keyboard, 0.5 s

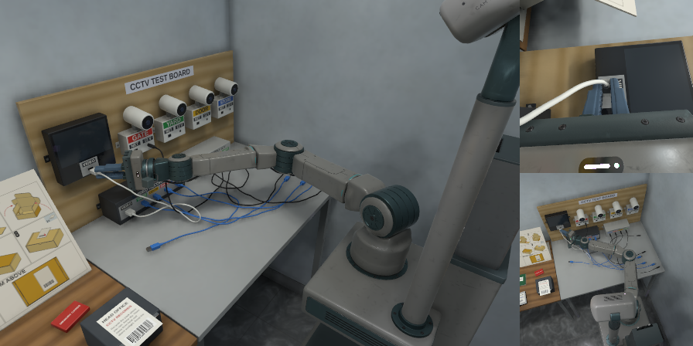R -442 517 864, -99 1 -15, -1 -100 0, 11. Base. Camera 717, 1 51 86, 100 -3 0

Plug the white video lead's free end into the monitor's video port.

> a12 w9 x11
